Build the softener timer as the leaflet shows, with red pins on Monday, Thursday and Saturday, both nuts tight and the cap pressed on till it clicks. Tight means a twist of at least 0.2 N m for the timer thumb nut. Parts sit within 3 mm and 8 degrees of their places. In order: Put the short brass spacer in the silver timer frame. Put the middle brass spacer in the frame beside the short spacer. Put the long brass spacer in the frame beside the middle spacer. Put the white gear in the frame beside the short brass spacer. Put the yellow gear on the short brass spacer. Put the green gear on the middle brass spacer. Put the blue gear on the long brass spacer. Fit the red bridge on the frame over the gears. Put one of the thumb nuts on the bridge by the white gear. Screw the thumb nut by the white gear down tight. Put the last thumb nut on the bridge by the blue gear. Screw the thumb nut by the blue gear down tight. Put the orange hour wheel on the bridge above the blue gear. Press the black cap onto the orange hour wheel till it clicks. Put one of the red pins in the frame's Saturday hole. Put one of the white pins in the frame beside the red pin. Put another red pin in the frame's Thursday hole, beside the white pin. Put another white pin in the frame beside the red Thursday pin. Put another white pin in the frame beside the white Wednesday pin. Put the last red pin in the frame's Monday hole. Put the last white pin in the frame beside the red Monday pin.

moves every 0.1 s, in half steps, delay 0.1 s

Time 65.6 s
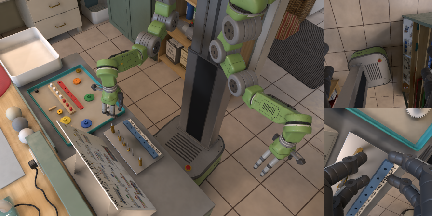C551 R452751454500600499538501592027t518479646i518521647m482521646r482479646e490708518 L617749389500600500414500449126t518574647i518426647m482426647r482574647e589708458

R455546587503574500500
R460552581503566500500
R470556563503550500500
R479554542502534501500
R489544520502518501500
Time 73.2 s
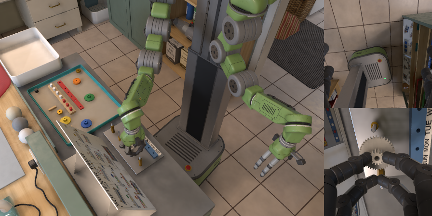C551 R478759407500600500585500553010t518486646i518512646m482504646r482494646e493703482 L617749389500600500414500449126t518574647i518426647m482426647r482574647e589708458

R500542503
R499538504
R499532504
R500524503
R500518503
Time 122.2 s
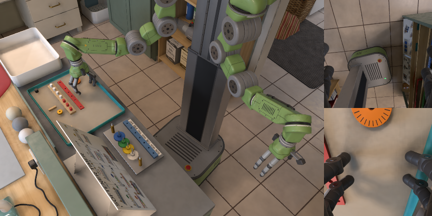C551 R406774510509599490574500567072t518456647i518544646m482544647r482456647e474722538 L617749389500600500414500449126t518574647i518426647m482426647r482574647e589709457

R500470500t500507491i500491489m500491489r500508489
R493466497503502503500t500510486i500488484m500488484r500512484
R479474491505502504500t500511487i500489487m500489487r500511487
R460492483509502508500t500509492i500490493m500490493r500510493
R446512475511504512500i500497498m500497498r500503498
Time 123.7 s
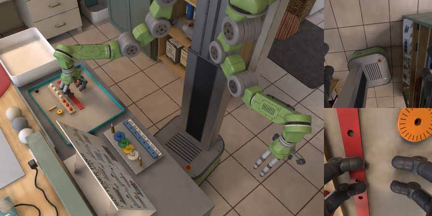C551 R394777505500600500576500565033t518475631i518524631m482524630r482476631e466721532 L617749389500600500414500449126t518574647i518426647m482426647r482574647e589709457

R503464503t500489506i500514509m500514509r500486509
R507456503495498496500t500486513i500513514m500513514r500487514
R514460501490496490500t500488514i500509512m500509512r500491512
R523476500486496486500i500506508m500507508r500493508
R526496500486496486500
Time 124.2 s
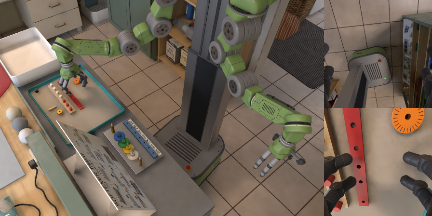C551 R396768505504600495575500566067t519458645i518541644m482541644r482459644e466718533 L617749389500600500414500449126t518574647i518426647m482426647r482574647e589709457

R520512501490496490500
R510520500i500501500
R503516503498500499500
hold
hold
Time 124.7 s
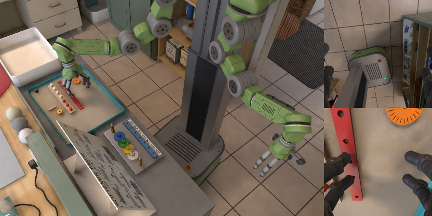C551 R399771504510599490574500567071t519457647i518544646m482544647r482456647e466719534 L617749389500600500414500449126t518574647i518426647m482426647r482574647e589709457

hold
R502506501
R502514501
R502512501
hold
Rt500499500
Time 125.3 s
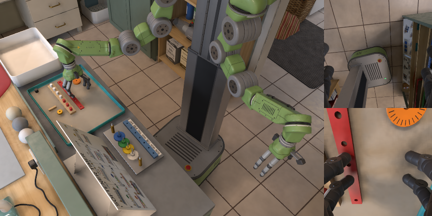C551 R399773504509599490574500567072t518457647i518544646m482544647r482456647e467720534 L617749389500600500414500449126t518574647i518426647m482426647r482574647e589709457

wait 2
R503502503
R507502503
R515502507
R521502509
R524502509
R527502508
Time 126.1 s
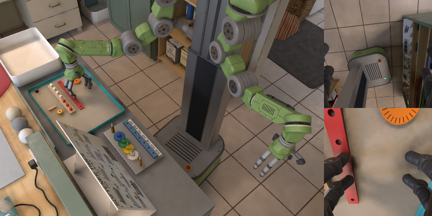C551 R402773505509599489574501567074t519455646i518544646m482544647r482456647e469721535 L617749389500600500414500449126t518574647i518426647m482426647r482574647e589709457

R527502508t500502500
R522500508
R515498507t500501500
R511500506
R507500503
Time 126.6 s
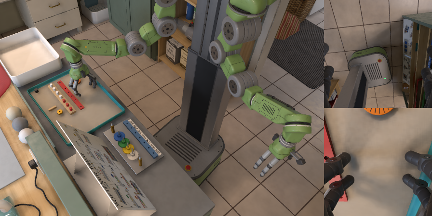C551 R407774507509599490574500567072t519456647i518544646m482544647r482456647e474722537 L617749389500600500414500449126t518574647i518426647m482426647r482574647e589709457

hold
hold
hold
R499484502502500501500
R494470501
R475460496506502505500
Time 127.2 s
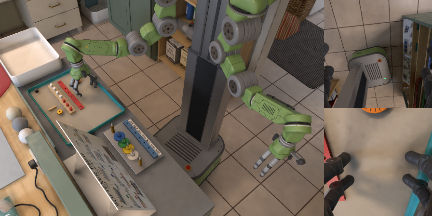C551 R408773507509599490574500567072t519456647i518544646m482544647r482456647e475722537 L617749389500600500414500449126t518574647i518426647m482426647r482574647e589709457

R456460491509502508500
R442470486511502512500
R440488485511504512500
R455508489508504509500
R473522496505502507500
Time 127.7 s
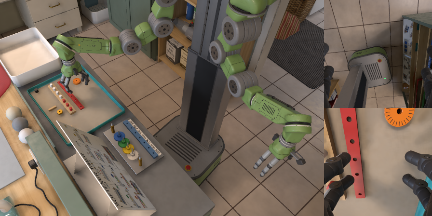C551 R397766505502600497575500566072t519456647i518544646m482544647r482456647e466717532 L617749389500600500414500449126t518574647i518426647m482426647r482574647e589709457

R490528500
R499522502
R503514503
hold
hold
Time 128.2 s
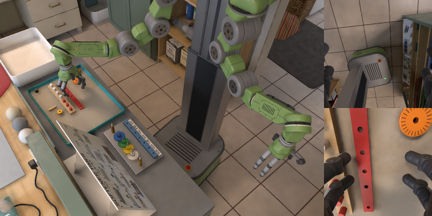C551 R393771504500600500576500565072t519456647i518544646m482544647r482456647e465718531 L617748389500600500414500449126t518574647i518426647m482426647r482574647e589709458

hold
R499508502
R499516504501500498500
R500518503
R500514503
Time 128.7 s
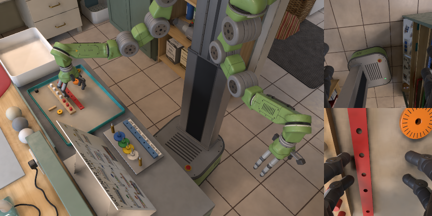C551 R393773504500600500576499565072t519456647i518544646m482544647r482456647e464719531 L617749389500600500414500449126t518574647i518426647m482426647r482574647e589709457

R502510501
hold
hold
hold
R503498503
R505498507
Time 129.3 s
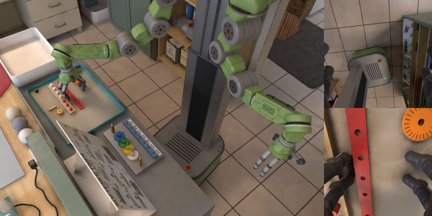C551 R393775504500600500576500565072t519456647i518544646m482544647r482456647e464719531 L617749389500600500414500449126t518574647i518426647m482426647r482574647e589709457

R510498510
R513498513
R517500514
R517498514
R517500514
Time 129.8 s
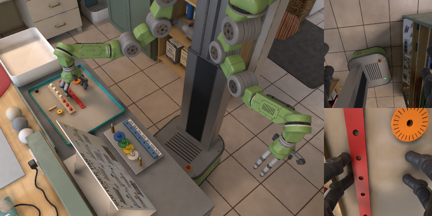C551 R396775507500600500576500565072t519456647i518544646m482544647r482456647e467721533 L617749389500600500414500449126t518574647i518426647m482426647r482574647e589709457

R514500514
R511500512
R507500508
R505500504
hold
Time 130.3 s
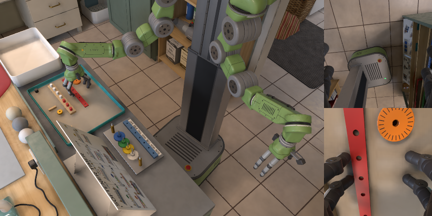C551 R398775509500600500576500565072t519456647i518544646m482544647r482456647e470722534 L617749389500600500414500449126t518574647i518426647m482426647r482574647e589709457

hold
R500498503
Rt500503496i500497496m500497496r500503496
R497498497t500507491i500491489m500492489r500508489
R494498495t500510487i500488485m500488485r500512485
R491500492t500511488i500489488m500489488r500511488
R491500492t500508492i500490493m500490493r500510493
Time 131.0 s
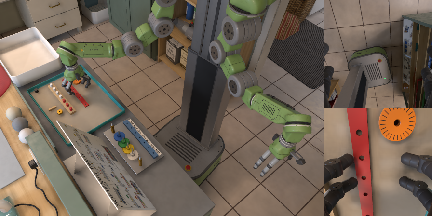C551 R398775508500600500576500565056t519463638i518535637m482535637r482464638e469722534 L617749389500600500414500449126t518574647i518426647m482426647r482574647e589709457

R491500492i500497498m500497498r500503498
R492498494t500502499i500496500m500496499r500503499
R494502495t500504500i500497500m500497500r500503500
R494502495t500495505i500496499m500496499r500504499
R494504495t500499502i500491497m500491497r500510497
